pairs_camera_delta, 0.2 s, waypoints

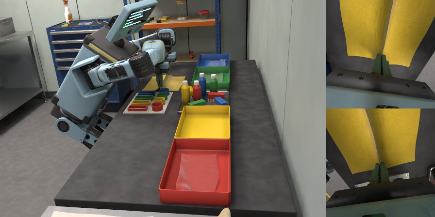R -17 -134 1800, 9 91 39, 97 1 -25, 3. L 29 -216 1978, 9 91 39, -97 -2 26, 2. Base. Camera 618, -8 -92 -39

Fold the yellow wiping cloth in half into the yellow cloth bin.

R: position x=+0 y=-19 z=-8 rotation rx=-0.1 ry=+0.1 rz=+0.0 grip=+3 | L: position x=+2 y=-19 z=-8 rotation rx=+0.1 ry=+0.0 rz=+0.0 grip=-2 | base forward=+0 left=+0 turn_left=+0.0
